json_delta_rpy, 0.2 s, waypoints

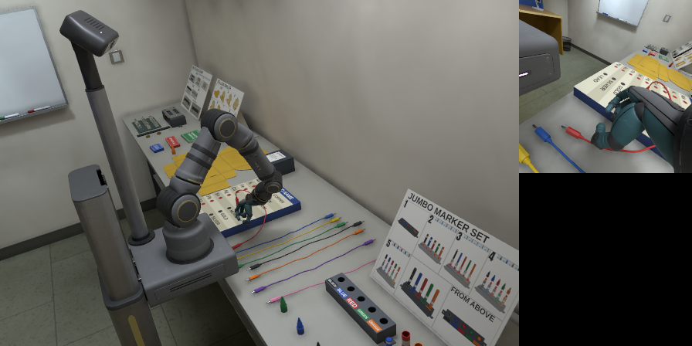R 287 170 84, -45 -11 -89, -16 99 -4, 13, tips 14 22 90, 14 58 92, 5 36 62. Base. Camera -114 -1189 981, 31 84 -45, 90 -41 -14

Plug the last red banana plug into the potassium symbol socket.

{"arm": {"position": {"x": -1.5, "y": -6.3, "z": -29.8}, "rotation": {"roll": 0.9, "pitch": 3.9, "yaw": 0.8}, "thumb": {"thumb_x": -0.8, "thumb_y": -0.7, "thumb_z": 0.0}, "index": {"index_x": -0.6, "index_y": 0.6, "index_z": 0.2}, "middle": {"middle_x": 0.0, "middle_y": 0.6, "middle_z": -0.6}}, "base": {"forward": 0.4, "left": 0.3, "turn_left": 0.0}}
